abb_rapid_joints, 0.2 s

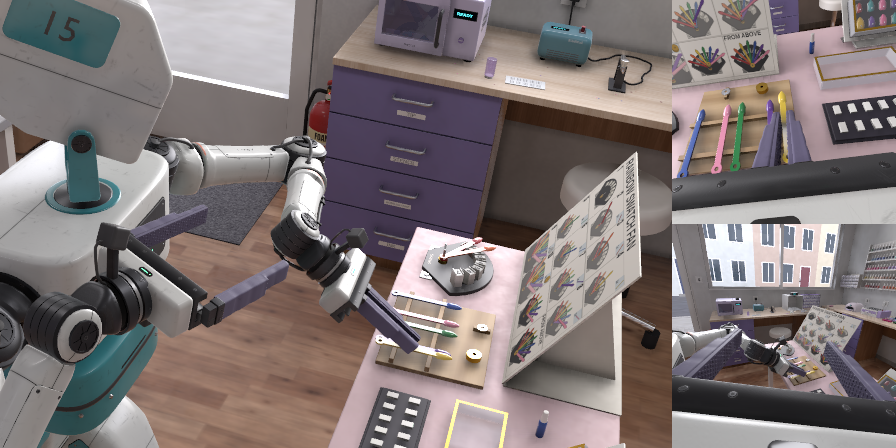R joints 49 64 0 141 -70 49 17, 326 -83 350, 39 92 -7, 91 -40 -12, 128. L joints 74 51 -77 131 -149 86 78, 536 182 49, 80 1 -60, 1 -100 0, 9. Torso joints 202. Base. Camera 625 -940 963, -17 83 -53, 96 26 9
T_ROB_R: MoveAbsJ [49.0,63.9,-0.2,141.4,-69.8,49.0,17.2], vmax, fine, tool0;
T_ROB_R: g_MoveTo 128.0;
T_ROB_L: MoveAbsJ [73.7,50.9,-76.9,131.4,-149.4,85.7,78.0], vmax, fine, tool0;
T_ROB_L: g_MoveTo 8.7;
Set_torso [202.2];
Set_base [0.0,0.0,0.0];

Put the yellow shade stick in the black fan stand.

T_ROB_R: MoveAbsJ [49.1,63.9,-0.3,141.4,-69.8,49.0,17.3], vmax, fine, tool0;
T_ROB_L: MoveAbsJ [77.7,54.5,-74.8,131.4,-143.5,85.5,75.8], vmax, fine, tool0;
T_ROB_L: g_MoveTo 0.0;
